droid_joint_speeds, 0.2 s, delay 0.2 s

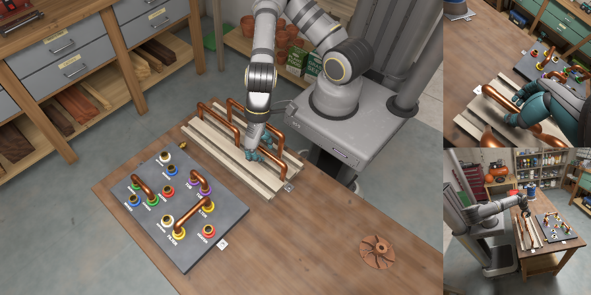R joints -84 -64 -79 133 -66 62 44, 362 -17 81, -37 21 -90, 93 1 -38, 27, tips 13 19 105, 18 59 105, 4 59 105. Torso joints 534. Base. Camera 748 269 768, -37 -45 -81, -71 70 -6

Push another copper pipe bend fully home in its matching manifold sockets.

[0.00, 0.00, 0.00, 0.00, 0.00, 0.00, 0.00, 1.00, -0.001, 0.042, -0.011, -0.004, -0.023, -0.002, 0.000, -0.016, -0.002, 0.000, 0.000, 0.000, 0.00]
